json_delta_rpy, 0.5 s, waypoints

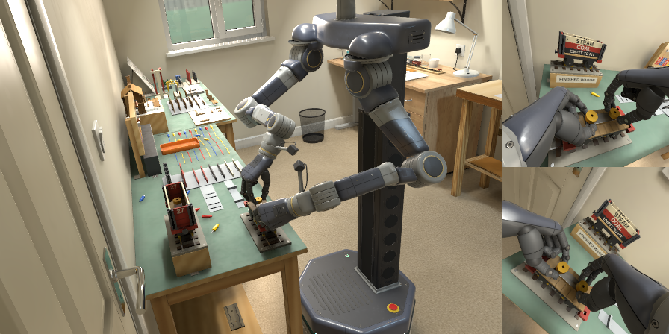R 425 149 99, 0 0 -100, 98 20 0, 18, tips 16 30 124, 24 62 126, 5 63 125, -10 42 56, -22 42 51. L 428 216 81, 2 -78 -63, -100 -1 -2, 9, tips 20 -29 124, 18 -62 124, 6 -43 72, -10 -41 64, -22 -39 58. Base. Camera 692 1175 719, -22 -87 -43, -95 29 -11

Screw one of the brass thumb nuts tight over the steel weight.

{"right": {"position": {"x": 0.2, "y": -0.6, "z": -0.9}, "rotation": {"roll": 0.1, "pitch": 0.2, "yaw": 52.7}, "grip": 0.29, "thumb": {"thumb_x": -0.1, "thumb_y": -4.2, "thumb_z": 0.0}, "index": {"index_x": 0.0, "index_y": 6.2, "index_z": -0.1}, "middle": {"middle_x": 0.0, "middle_y": 4.9, "middle_z": 0.0}, "ring": {"ring_x": -0.1, "ring_y": -0.4, "ring_z": 1.9}, "little": {"little_x": 0.2, "little_y": -0.5, "little_z": 2.0}}, "left": {"position": {"x": -1.5, "y": -0.6, "z": -13.2}, "rotation": {"roll": 1.1, "pitch": 1.1, "yaw": -0.2}, "grip": 0.14, "thumb": {"thumb_x": -5.0, "thumb_y": 2.4, "thumb_z": 0.6}, "index": {"index_x": -2.7, "index_y": -5.2, "index_z": 1.6}, "middle": {"middle_x": 0.0, "middle_y": 0.0, "middle_z": 0.1}, "ring": {"ring_x": -0.1, "ring_y": 0.0, "ring_z": 0.0}, "little": {"little_x": 0.3, "little_y": 0.0, "little_z": 0.1}}, "base": {"forward": -0.1, "left": -0.2, "turn_left": 0.0}}
